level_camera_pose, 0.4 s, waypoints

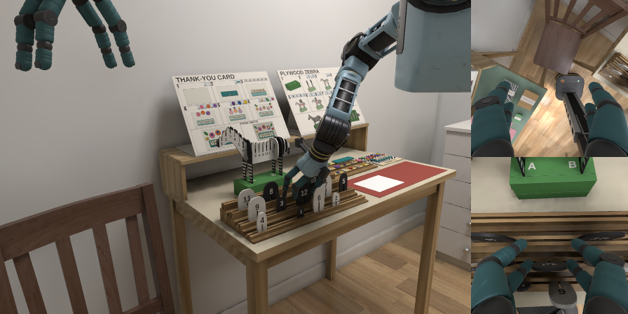R 177 353 913, -27 86 44, 85 0 52, 64, tips 19 -41 131, 19 40 131, -19 34 131, -19 -34 131. L -205 -20 457, 0 100 0, 45 0 89, 112, tips 19 66 131, 19 -66 131, -19 -66 131, -19 66 131. Base. Camera 427, -1 26 96, 100 4 0
R544588478473586544585500552064t500500500i500500500m500500500r500500500 L449495364500600500545500589112t500500500i500500500m500500500r500500500 B500500500

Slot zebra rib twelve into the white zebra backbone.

R541576485463586535569500572065m500492499r500508499
